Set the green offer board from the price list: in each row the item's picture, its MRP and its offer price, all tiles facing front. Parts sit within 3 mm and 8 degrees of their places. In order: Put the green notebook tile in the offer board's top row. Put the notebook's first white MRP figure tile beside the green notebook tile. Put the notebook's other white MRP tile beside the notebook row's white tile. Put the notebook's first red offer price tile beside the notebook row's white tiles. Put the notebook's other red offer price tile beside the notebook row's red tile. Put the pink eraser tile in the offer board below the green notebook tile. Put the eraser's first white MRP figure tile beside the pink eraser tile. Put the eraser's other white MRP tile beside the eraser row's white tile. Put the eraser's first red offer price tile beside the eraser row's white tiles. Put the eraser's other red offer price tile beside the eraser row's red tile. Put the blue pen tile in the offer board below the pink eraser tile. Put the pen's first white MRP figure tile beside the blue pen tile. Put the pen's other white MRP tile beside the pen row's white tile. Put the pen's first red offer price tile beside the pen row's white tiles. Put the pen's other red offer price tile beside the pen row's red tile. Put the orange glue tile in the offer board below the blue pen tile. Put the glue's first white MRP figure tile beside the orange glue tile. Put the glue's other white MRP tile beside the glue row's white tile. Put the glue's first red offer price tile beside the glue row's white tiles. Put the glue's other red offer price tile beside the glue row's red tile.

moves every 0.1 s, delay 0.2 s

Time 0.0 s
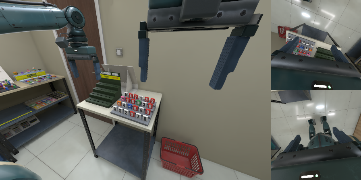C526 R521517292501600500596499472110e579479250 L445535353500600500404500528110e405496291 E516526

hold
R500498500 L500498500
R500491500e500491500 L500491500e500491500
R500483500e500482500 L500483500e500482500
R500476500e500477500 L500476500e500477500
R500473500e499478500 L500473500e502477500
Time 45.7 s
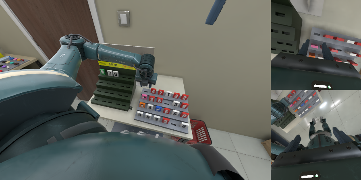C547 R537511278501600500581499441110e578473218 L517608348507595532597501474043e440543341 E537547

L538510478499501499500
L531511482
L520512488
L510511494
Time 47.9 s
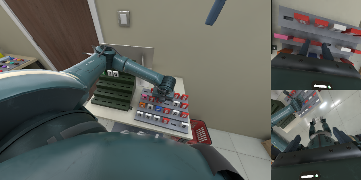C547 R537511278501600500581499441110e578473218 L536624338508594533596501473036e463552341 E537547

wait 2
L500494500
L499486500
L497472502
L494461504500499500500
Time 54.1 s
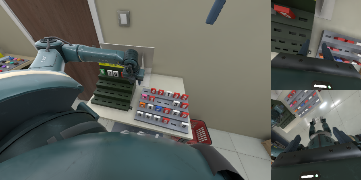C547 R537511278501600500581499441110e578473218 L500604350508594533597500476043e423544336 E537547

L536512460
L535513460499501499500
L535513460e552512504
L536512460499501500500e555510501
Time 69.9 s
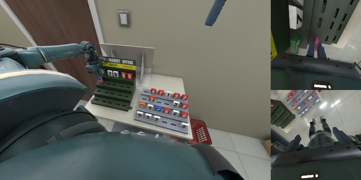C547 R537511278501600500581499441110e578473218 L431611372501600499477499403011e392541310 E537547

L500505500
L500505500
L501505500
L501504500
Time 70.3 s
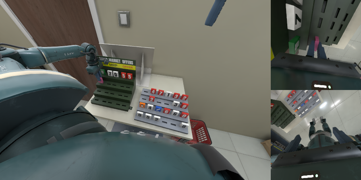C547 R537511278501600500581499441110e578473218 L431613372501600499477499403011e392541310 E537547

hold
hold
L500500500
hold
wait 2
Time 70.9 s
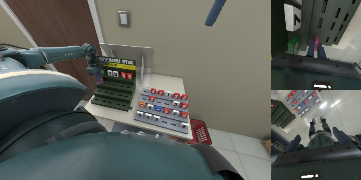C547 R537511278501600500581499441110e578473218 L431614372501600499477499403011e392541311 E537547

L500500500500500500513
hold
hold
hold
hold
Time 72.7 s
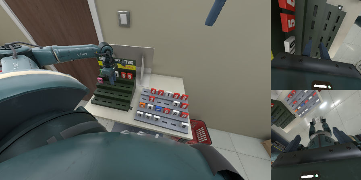C547 R537511278501600500581499441110e578473218 L464608358500600500477500403027e401544321 E537547

L550504477e534504524
L551504477500501499500e536504523
L550505477
L550505477
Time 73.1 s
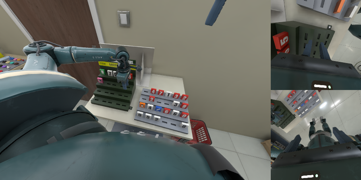C547 R537511278501600500581499441110e578473218 L486610348500600500476500403027e415546332 E537547

L550504477
L550504477
L550504477499501500500
L550505477
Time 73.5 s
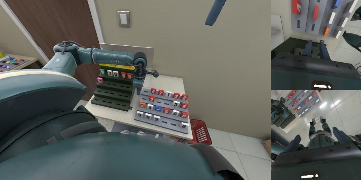C547 R537511278501600500581499441110e578473218 L507612339500600500475500403027e435549339 E537547

L550505477500501499500
L550504477e552503500
L550504477
L550504477
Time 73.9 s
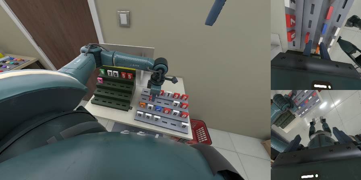C547 R537511278501600500581499441110e578473218 L529614329500600500474500403027e458552341 E537547

L548505477
L541506481
L533508485500501500500
L521509490
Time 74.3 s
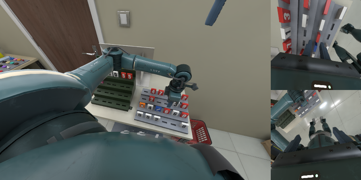C547 R537511278501600500581499441110e578473218 L550616320500600500474500403027e479554337 E537547

L511510495
L504507499
hold
hold
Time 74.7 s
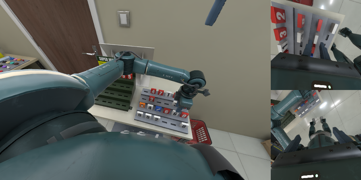C547 R537511278501600500581499441110e578473218 L557620317500600500473500404027e485556334 E537547

hold
hold
L500508500
L500517500
L500520500
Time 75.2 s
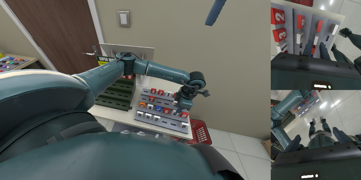C547 R537511278501600500581499441110e578473218 L558621317500600500473500404027e485557334 E537547

L500518500
L501513500
L500509500
hold
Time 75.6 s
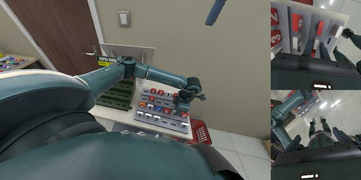C547 R537511278501600500581499441110e578473218 L558628317500600500473500404027e486560333 E537547

hold
L500500500500500500473
hold
hold
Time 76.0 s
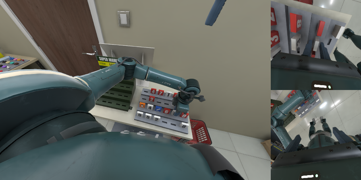C547 R537511278501600500581499441110e578473218 L558629317500600500473500404022e486561333 E537547

hold
hold
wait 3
L500494500
L500486500
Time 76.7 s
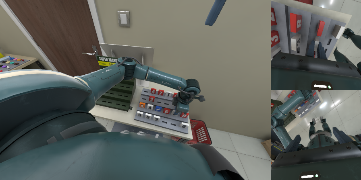C547 R537511278501600500581499441110e578473218 L558629317500600500473500404011e486561333 E537547

L498474501
L495466502
L490465505
L483471508500499500500
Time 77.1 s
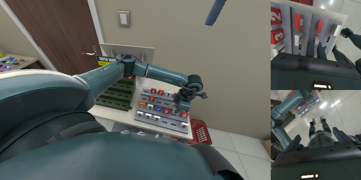C547 R537511278501600500581499441110e578473218 L557620317500600500473500404011e484556335 E537547

L474482513
L465491517
L458496521
L453497524
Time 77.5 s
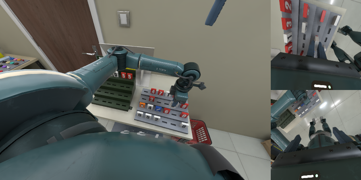C547 R537511278501600500581499441110e578473218 L546611322501600500474500403011e473552339 E537547

L451498524
L451498524
L451498524500499501500
L451498524
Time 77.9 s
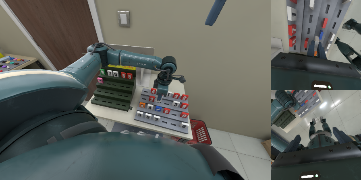C547 R537511278501600500581499441110e578473218 L526610332501600500474500403011e451550342 E537547

L451497524e452490492
L451497524
L452497524501499500500
L451498523
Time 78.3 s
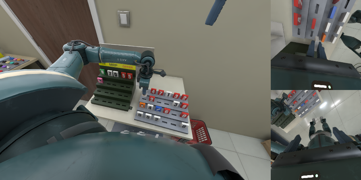C547 R537511278501600500581499441110e578473218 L505608342500600500475500403011e430547338 E537547

L451497524
L451497524
L452497524500499501500
L451497524
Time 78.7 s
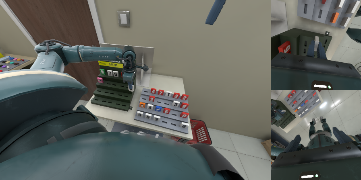C547 R537511278501600500581499441110e578473218 L484607352501600500476500403011e412545329 E537547

L451497524
L452498523
L454498522
L457498521500499500500
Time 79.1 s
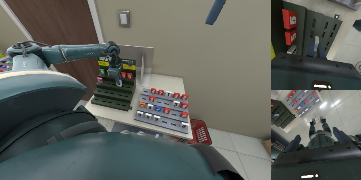C547 R537511278501600500581499441110e578473218 L463606361500600500477500403011e400543320 E537547

L465501518
L474505513
L486508507
L494509503
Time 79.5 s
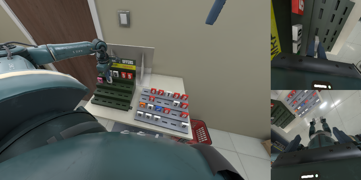C547 R537511278501600500581499441110e578473218 L448607369501600500477500403011e395542315 E537547

L499506501
hold
hold
hold
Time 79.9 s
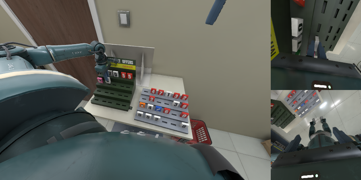C547 R537511278501600500581499441110e578473218 L446609369500600500477500403011e395542315 E537547

hold
L500501500
L499503499
L499505499499500500500
L499505500
L500505500
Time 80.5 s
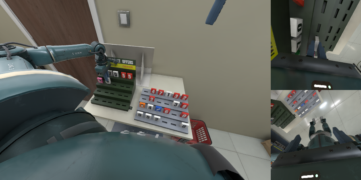C547 R537511278501600500581499441110e578473218 L446610369500600499477499403011e395542315 E537547

L501506500
L500507500
L500507500
L500504500
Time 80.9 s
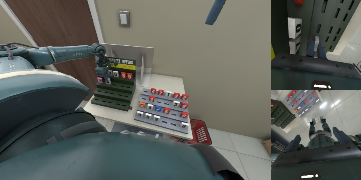C547 R537511278501600500581499441110e578473218 L446613369500600499477499403011e396542315 E537547

L500502500
hold
hold
L500500500
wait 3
L500500500500500500513
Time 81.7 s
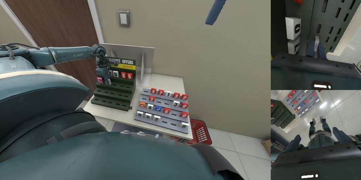C547 R537511278501600500581499441110e578473218 L446613369500600499477499403011e396542315 E537547

hold
hold
hold
L500499500
L500494500
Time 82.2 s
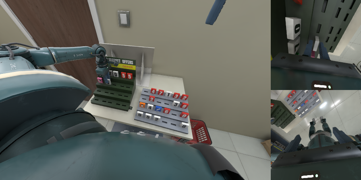C547 R537511278501600500581499441110e578473218 L446613369500600499477499403024e396542315 E537547

L502488499
L506483495
L513483488500501500503
L523489478
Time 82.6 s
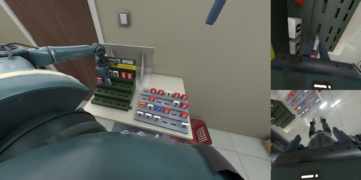C547 R537511278501600500581499441110e578473218 L446610369500600499477499403024e395542315 E537547

L531497469
L537504464
L539508463500501500500
L540511462
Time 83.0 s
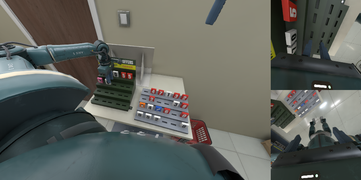C547 R537511278501600500581499441110e578473218 L457606358500600499477499403027e397542316 E537547

L540512462
L540512462500501500500
L539512463e528508522
L539513463
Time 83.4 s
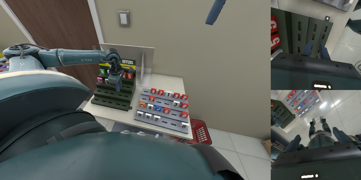C547 R537511278501600500581499441110e578473218 L474611343500600500476500403027e404546324 E537547

L539512463500501499500
L538514463
L535514466
L530513472
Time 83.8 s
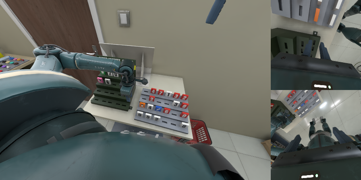C547 R537511278501600500581499441110e578473218 L491616327500600500474500403027e419551333 E537547

L522512479
L513511488
L506509494
hold
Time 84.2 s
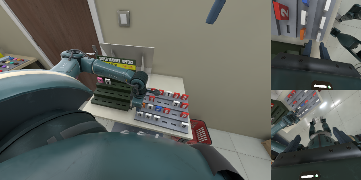C547 R537511278501600500581499441110e578473218 L503622316500600500474500404027e432557337 E537547

hold
hold
hold
hold
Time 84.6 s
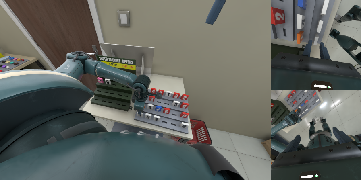C547 R537511278501600500581499441110e578473218 L504623315500600500474500403027e432557337 E537547

L500508500499501500500
L500516500
L500519499
L500518500
L500513500
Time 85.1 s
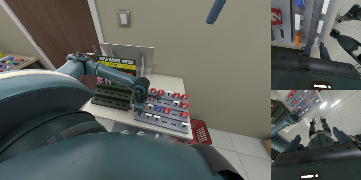C547 R537511278501600500581499441110e578473218 L503628315500600499473499404027e433560337 E537547

L500508500
hold
L500501500
L500500500500500501473
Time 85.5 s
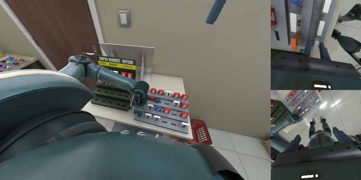C547 R537511278501600500581499441110e578473218 L503632315500600499473499404027e433561336 E537547

hold
L500500500500500500500
hold
hold
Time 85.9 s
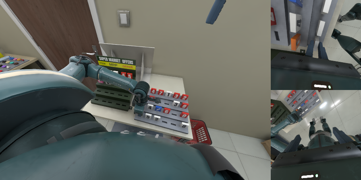C547 R537511278501600500581499441110e578473218 L503633315500600499473499404012e433561337 E537547

hold
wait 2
L500494500
L500488501
L496483505
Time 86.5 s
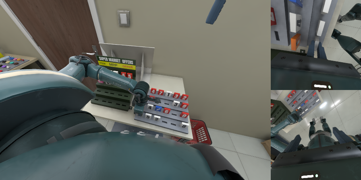C547 R537511278501600500581499441110e578473218 L503632315500600499473499404011e433561337 E537547

L490482511
L481481521
L473481529500499500500
L469482535e464479487
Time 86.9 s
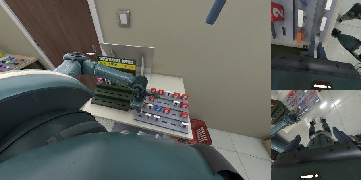C547 R537511278501600500581499441110e578473218 L499624320500600499473499404011e426556336 E537547

L467483537e466479485
L467483538501499501500
L467483538
L467484538500499500500
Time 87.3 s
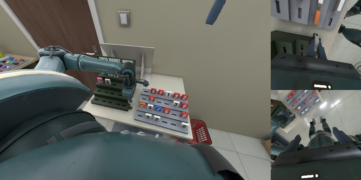C547 R537511278501600500581499441110e578473218 L485617335500600499474500403011e412548329 E537547

L467483538500499500500
L466483537
L467484537500499500500
L469486535
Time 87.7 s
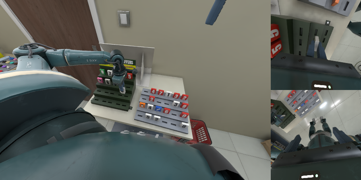C547 R537511278501600500581499441110e578473218 L471610351500600499476499403011e402544322 E537547

L473490531
L478498525
L484505518501499501500
L492509510
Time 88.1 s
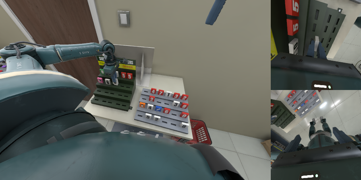C547 R537511278501600500581499441110e578473218 L459606364501600499476499403011e399543319 E537547

L497509504
L500506500
hold
hold
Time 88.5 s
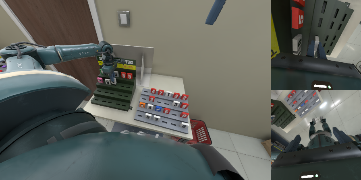C547 R537511278501600500581499441110e578473218 L457609367500600500477500403011e399543319 E537547

L500500500
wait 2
L500501500
L499503500499500499500
L499504500
L499505500
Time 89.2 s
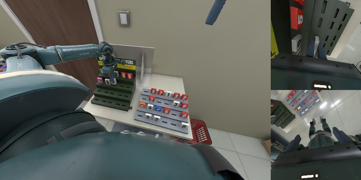C547 R537511278501600500581499441110e578473218 L457610367500600499477499403011e399543319 E537547

L500506501
L500506501
L500506500
L500506500
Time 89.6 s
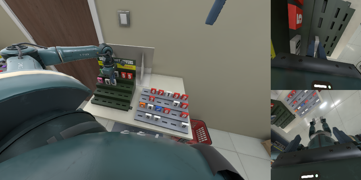C547 R537511278501600500581499441110e578473218 L456612367501600499477499403011e400544320 E537547

L500505500
hold
hold
hold
L500500500
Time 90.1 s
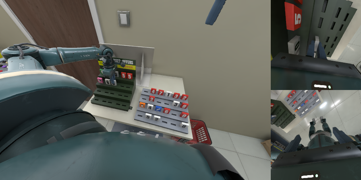C547 R537511278501600500581499441110e578473218 L456613367501600499477499403011e400544320 E537547

hold
hold
hold
L500500500500500500513
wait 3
L500499500
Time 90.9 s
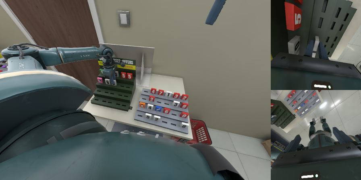C547 R537511278501600500581499441110e578473218 L456613367501600499477499403024e400544320 E537547

L500494500
L502489500
L507484499
L516483497500501500503
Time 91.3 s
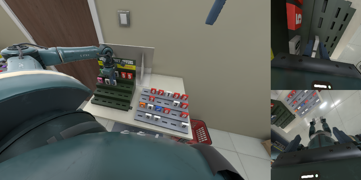C547 R537511278501600500581499441110e578473218 L457611367501600499477499403024e400544319 E537547

L529487495
L539494493
L547499492
L550502492500501500500
